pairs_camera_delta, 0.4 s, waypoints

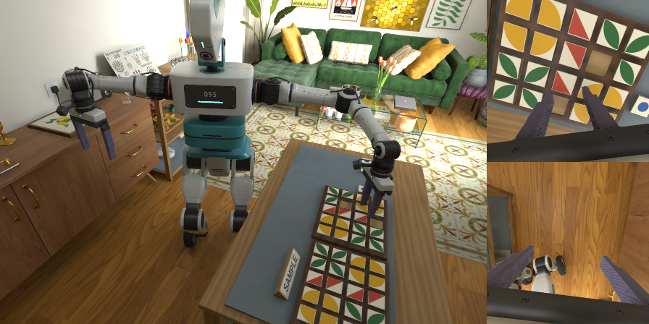R -532 -42 1059, -2 82 57, -89 -28 37, 128. L 464 175 1079, -2 83 56, -6 -56 82, 55. Base. Camera 818, 2 -82 -57

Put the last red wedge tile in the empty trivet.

L: position x=+59 y=-56 z=+83 rotation rx=+0.9 ry=-34.2 rz=-22.9 | base forward=+0 left=+0 turn_left=+0.0
